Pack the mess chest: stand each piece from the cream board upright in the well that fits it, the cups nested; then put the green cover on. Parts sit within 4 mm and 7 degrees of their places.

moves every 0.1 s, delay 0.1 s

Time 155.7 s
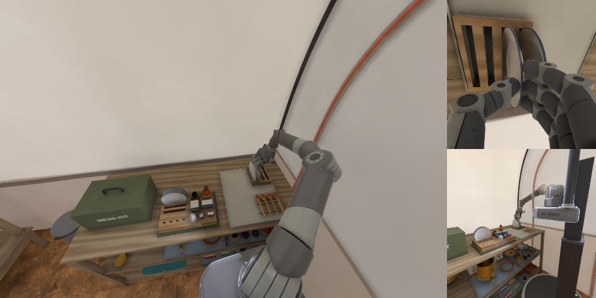C540 R563698443471595508406473479001t500487676i530509677m500511678r470509678e588598344

R500497500t500518491i500492497m500487495r500491496
R500486500
R500471500
R500457500
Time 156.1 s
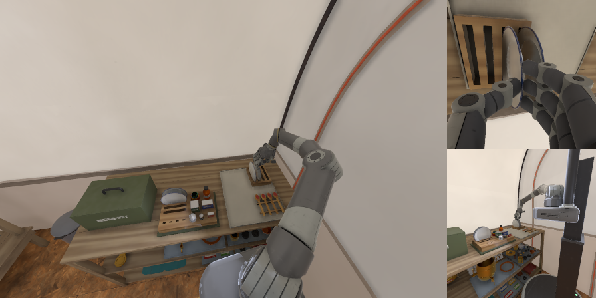C540 R563694443471595508406473479000t500488675i530509677m500511679r470508677e587597344

R500448500e497477493
R499445499
R496447497500501501500
R483452492500505501500
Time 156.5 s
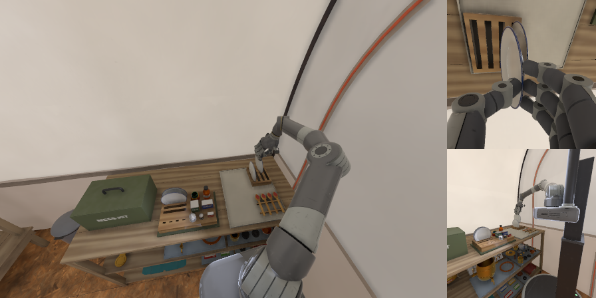C540 R563672443471595509406473479000t500488675i530509677m500511679r470508677e586587341

R471459486499509501500
R462468481499512502500
R457477478500513502500
R454484477500514502500e494469477
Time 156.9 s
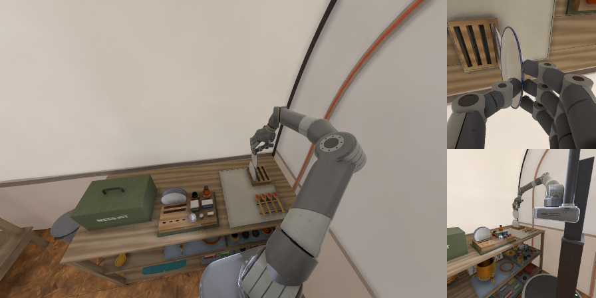C540 R550655436471595513404471494000t500488675i530509677m500511679r470508677e584572333

R452487476500515503500
R452490476500515503500
R452492475500515503500
R451493475500515502500
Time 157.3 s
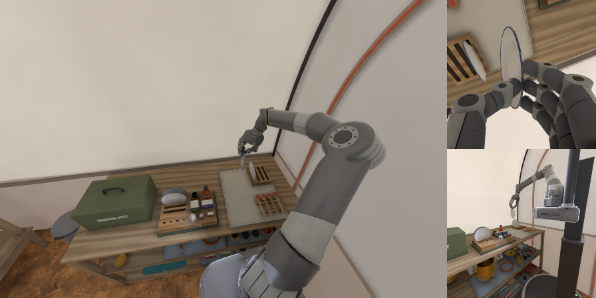C540 R529650426471594520406468515000t500488675i530509677m500511679r470508677e579558323

R451494475500515502500
R451496475500515503500
R451497476500515503500
R451498476500515503500
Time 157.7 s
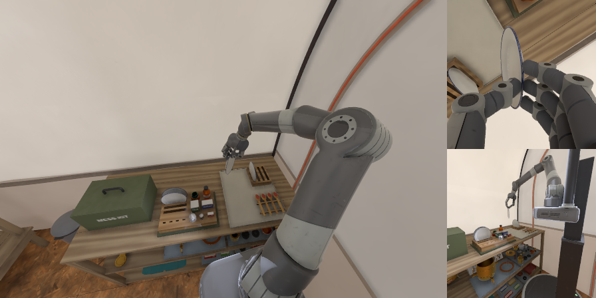C540 R510648416474593526412466534000t500488675i530509677m500511679r470508677e567545316

R451499475500515502500e464482487
R451499475500515502500m500487494r500493497
R451500476500516503500
R452501476500515503500
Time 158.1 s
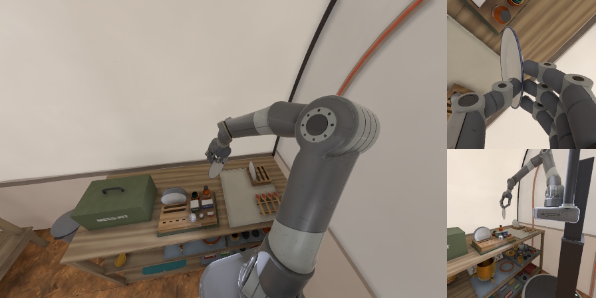C540 R486648404478592533425463555000t500488675i530509677m500511678r470508677e550536310

R453501476500515502500e466492492
R455501478500514502500
R457503479500514502500
R458504479500514502500
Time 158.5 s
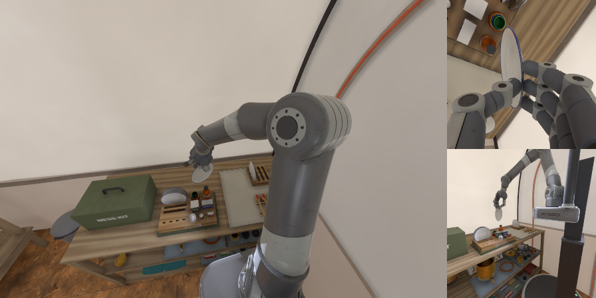C540 R466649394483591537441460570000t500488675i530508677m500511678r470508677e535533306

R457504478500513502500
R457506478500513502500
R456509478500514502500
R454511478501514502500
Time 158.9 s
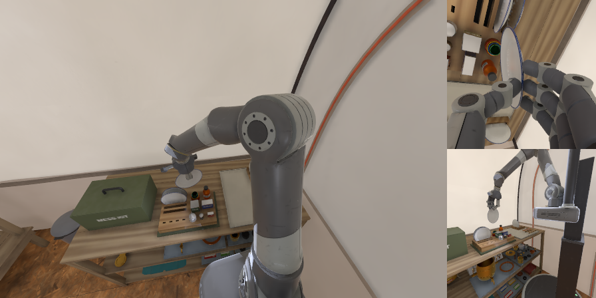C540 R447652384488591540457459581000t500488675i530508677m500511678r470508677e522533306

R453515478501514502500e468512515
R456521478500514502500
R462530481500513502500
R469538485501510502500
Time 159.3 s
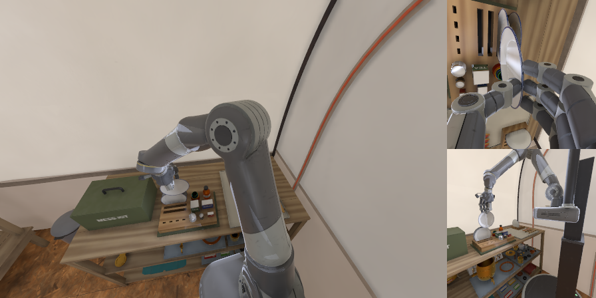C540 R428660375495591542476458588000t500488675i530508677m500511678r470508677e507538312

R482545490
R494546496500501501500
R501537500
R502524500
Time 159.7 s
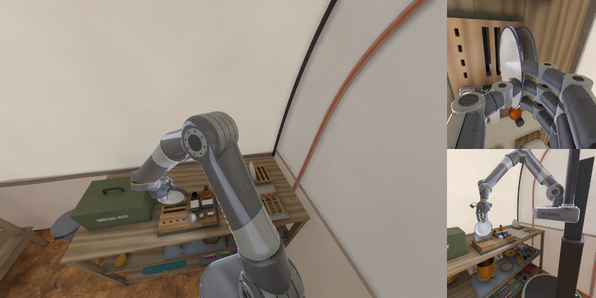C540 R421679371497591542483458589000t500488675i530508677m500511678r470508677e493548319

R501512499
hold
R501500500
hold
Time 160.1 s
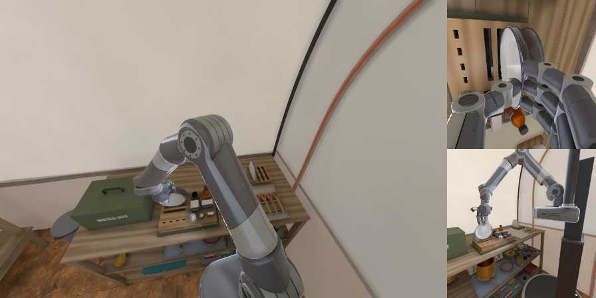C540 R421684371496590543483457589000t500488675i530508677m500511678r470508677e490551321

hold
R501502500501500500500
R502505500e499503503
R501508500501499499500
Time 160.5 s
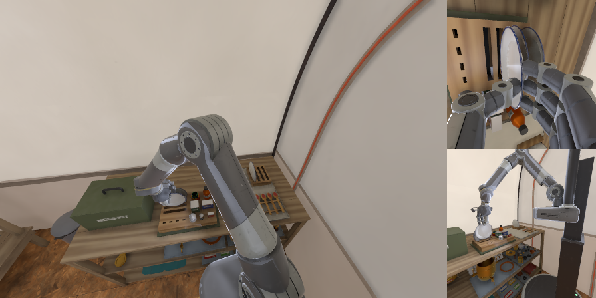C540 R422684371496590543483457589000t500488675i530508677m500511678r470508677e490551321

R501511501
R500515500500500500500
R500517500
R500516501
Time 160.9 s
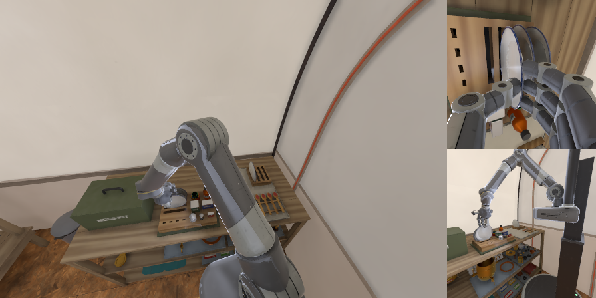C540 R422690372497590543482457588000t500488675i530508677m500511678r470508677e488553323

R500514502
R500511502
R500507501m500486494r500494498
hold
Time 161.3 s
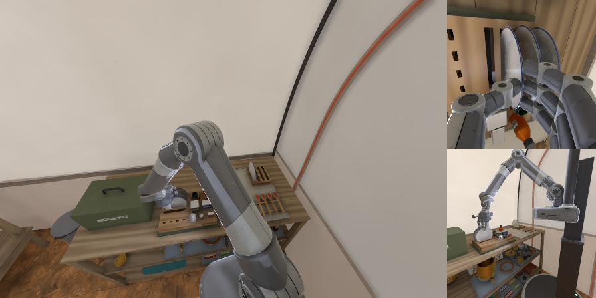C540 R422696372497590543482457588000t500488675i530508677m500511678r470508677e485557325

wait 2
R500501500t500513494i500495498m500489495r500495498
Rt500505498i500498499m500496498r500498499
Rt500499500i500501500m500501500r500501500
Rt500498500i500502500m500502500r500502500
Rt500496500i500503500m500503500r500503500
Ri500503500r500503500
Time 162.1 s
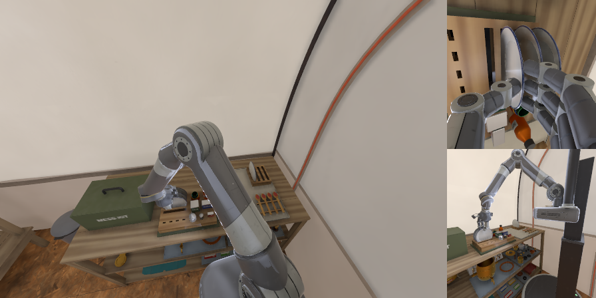C540 R422696372497590544482457588002t500487675i530510678m500513679r470510678e484557325

Rt500497500
Rt500499500i500502500m500501500r500503500
Rt500499500i500502500
hold
R500498499m500500499
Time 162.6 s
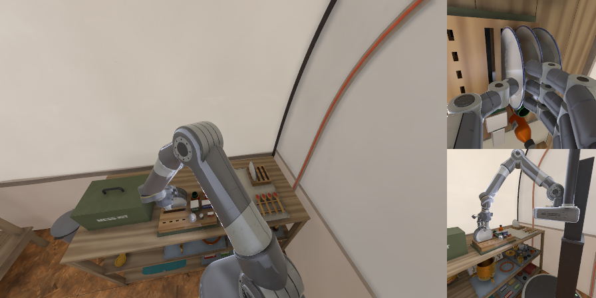C540 R422696372497590543482457588009t500484675i530514678m500515679r470514678e484557325

R501486497
R504474496500499500500
R518469502500495499500
R534472511500490499500t500498500i500502500m500502500r500502500
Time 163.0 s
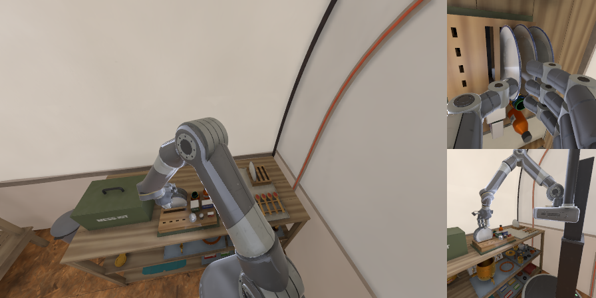C540 R423689371496590544481456588009t500483675i530515678m500515678r470515678e487554323

R545478518499487498500
R549485521499485498500
R548491522500484498500e540486499
R549494523500485498500
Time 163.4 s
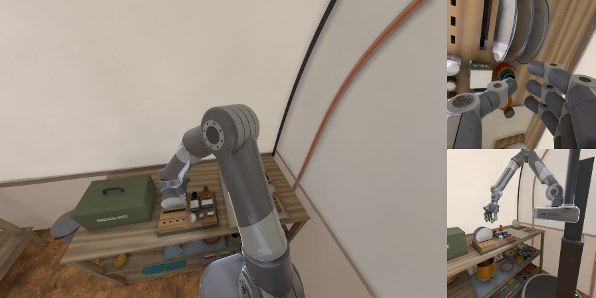C540 R442680379489590542462457582012t500482675i530516678m500517678r470517678e503543319

R550496524499485498500
R549497523499485498500
R544497522500486498500e531498501
R540498520500487498500e528500502
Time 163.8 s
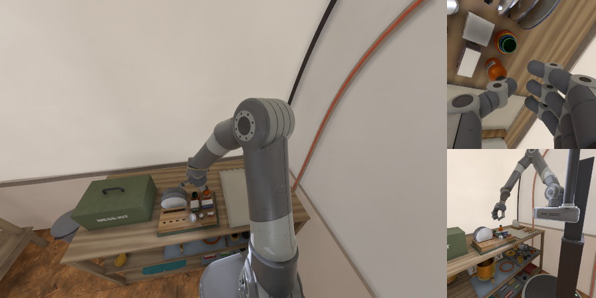C540 R461679388483591539445459573012t500481675i530516678m500517678r470517678e520540320

R538498519500487498500e533503506
R539499520500487498500e539506509
R541500520499488498500e542509509
R541500521499487498500e543512508
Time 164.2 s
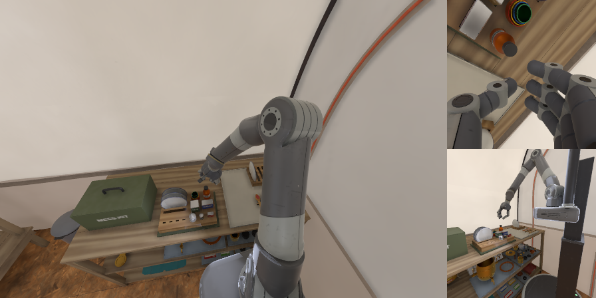C540 R480678398478591535429461559012t500481675i530516678m500517678r470517678e535541322

R541499521500486498500e546514507
R543500522500485498500
R547501524500485498500
R549501525500484498500
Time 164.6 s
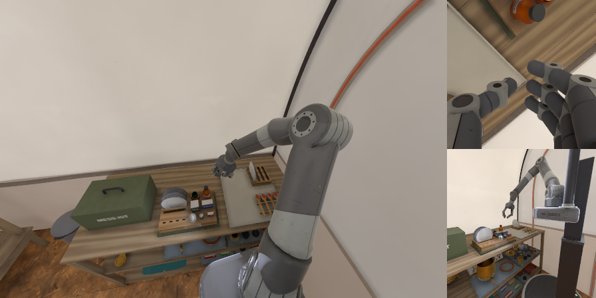C540 R499678408474592529417464543012t500481675i530516678m500517678r470517678e556547326

R548501525500484498500
R548502525500484498500
R548503525500484498500
R547504525500484498500
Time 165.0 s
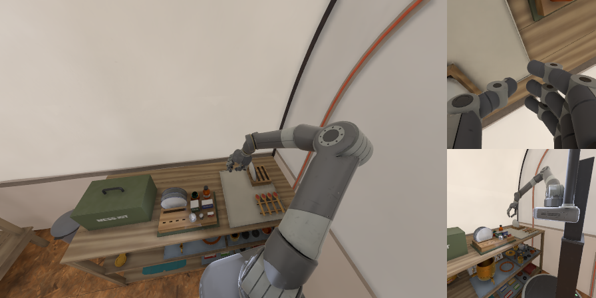C540 R520678419471593522409466522012t500481675i530516678m500517678r470517678e577560328

R547504525500484498500
R547506526500484497500
R547508526500484497500
R544511526501484497500
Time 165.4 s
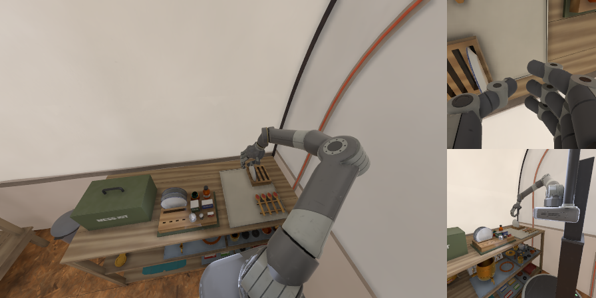C540 R538680428469594515405468502012t500481675i530516678m500517678r470517678e587574332

R542514526501485498500
R531517521500488498500
R516519513500493498500e498524514
R505513507501497498500
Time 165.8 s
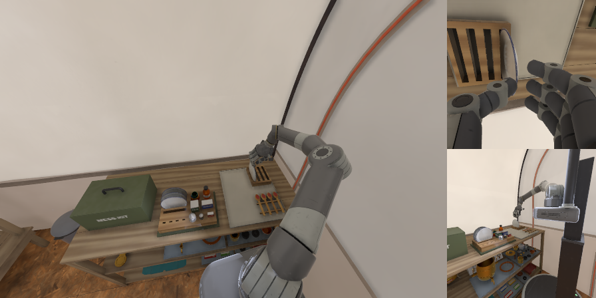C540 R556687439469595508406471480013t500481675i530516678m500517678r470517678e588589340

R501505503501499499500
R500501501
hold
hold
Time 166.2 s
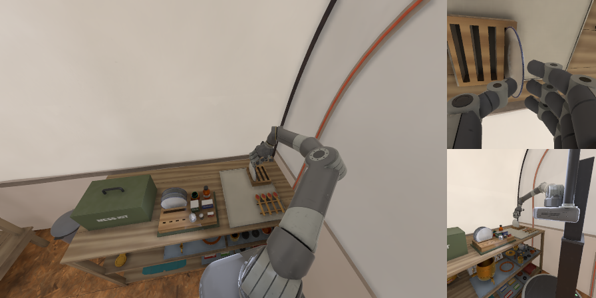C540 R557690441470595508407472478013t500481675i530516678m500517678r470517678e588593342

hold
R497507500
R494515501
R493517501
R495514501t500503500i500497500m500496500r500496500
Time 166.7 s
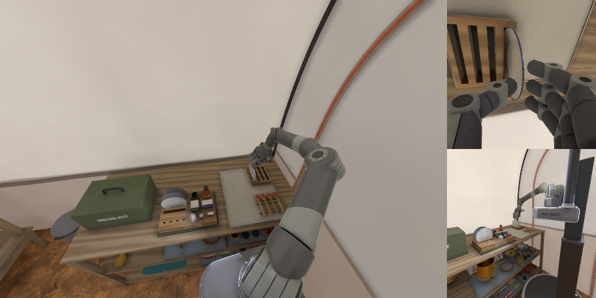C540 R556693441470595508407472478013t500481675i530516678m500517678r470517678e587594343

R497509500t500504500i500496500r500495500
R499504500i500496500m500495500r500495500
Rt500504500i500496500m500495500r500495500
R500500500t500504500i500496500m500495500r500495500
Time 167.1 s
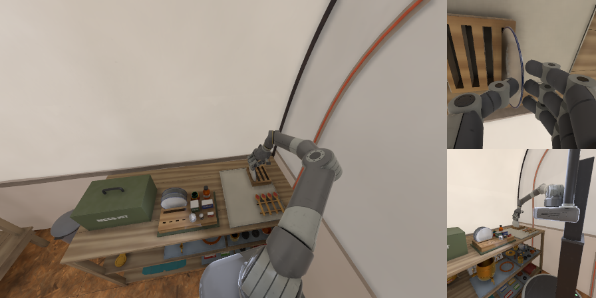C540 R555697441470595508407472478006t500484675i530513678m500513678r470513678e587597344

Ri500496500m500499500r500495500
Rt500499500i500496500
Rt500506497i500498499m500496498r500497498
Rt500513494i500495497m500491496r500494496
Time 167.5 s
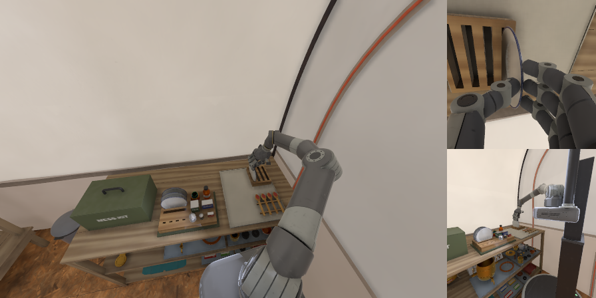C540 R555697441470595508407472478003t500486676i530509678m500512678r470508679e587597344

R500498500t500519491i500493496m500489496r500492496
R499486500t500517492
R499472500
R498458498500501499500r500492496
R494450496500502500500i500493497
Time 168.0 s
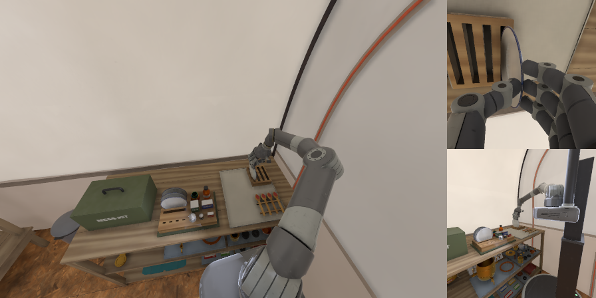C540 R554694441470595508407472478000t500488675i530508677m500510678r470508677e586593343

R486449492500505501500e498468484
R477454486500508501500e499467481
R469462481500510501500
R463469479500512502500
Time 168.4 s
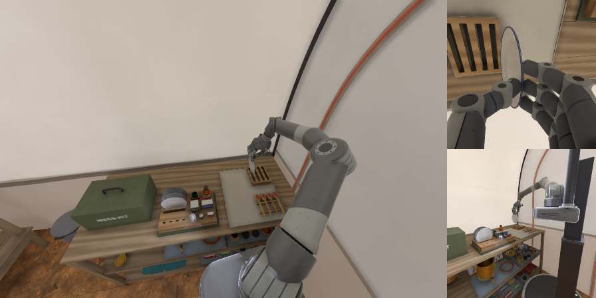C540 R550673439470595510405472484000t500488675i530508677m500510678r470507677e585579336

R458475476500514503500
R457480474500514503500
R456484474500515502500
R455488474500515502500
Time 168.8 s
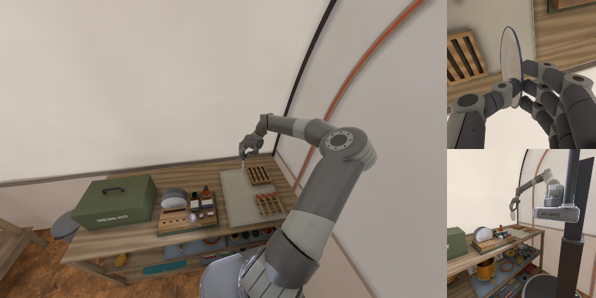C540 R531659427470594517405469505000t500488675i530508677m500510678r470507677e581563327

R453490473500515503500
R453492473500515503500e475474484
R454494473500516503500e471475485
R454496473500516503500
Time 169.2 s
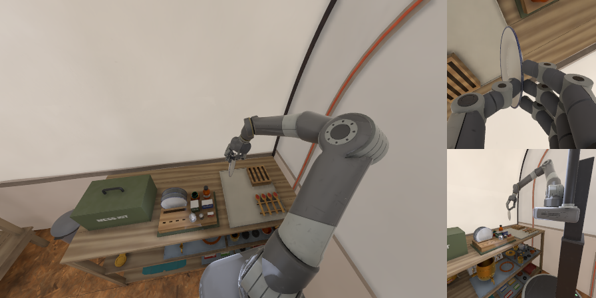C540 R513655417472593524409466524000t500488675i530508677m500510678r470507677e571549319

R453497472500515502500
R453499472500515502500
R453499473500516503500
R454499473500516503500
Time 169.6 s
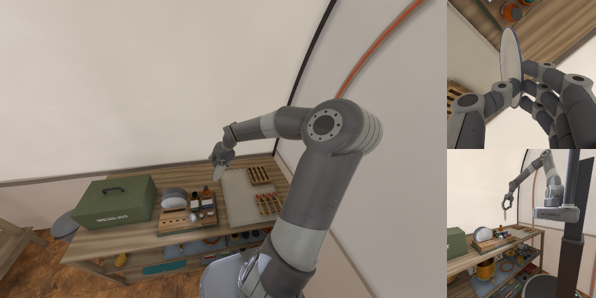C540 R491654404476592531420463547000t500488675i530508677m500510678r470507677e553538312

R456499475500515502500m500489495r500493497e463489488
R459499476500513502500e469493491
R461500478500513502500e470494491
R461500478500513502500
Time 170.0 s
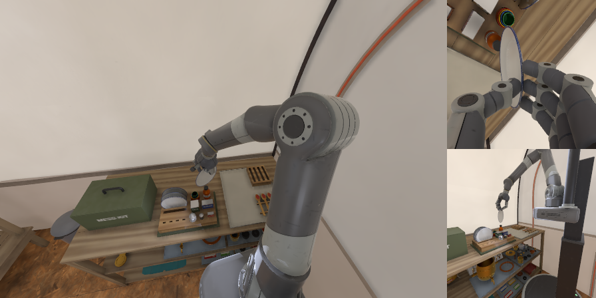C540 R471653392480591536434461564000t500488675i530508677m500510678r470507677e536533306

R460500477500513502500
R460499477500514502500
R460499476500514502500
R457501475500515502500
